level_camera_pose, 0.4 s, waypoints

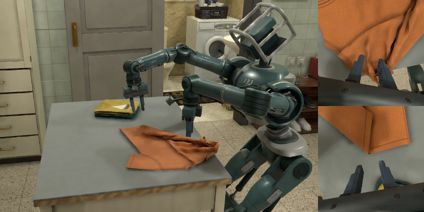R -92 616 1554, 13 99 4, -94 14 -32, 34. L 131 614 1302, 1 100 1, 26 -1 97, 29. Base. Camera 709, 0 36 93, 100 -1 0
R477654639513599504406514468034 L533653575501600501526499597029 B500500500

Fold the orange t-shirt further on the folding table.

R473658642508600503407508463034 L504654568500600501567499574029
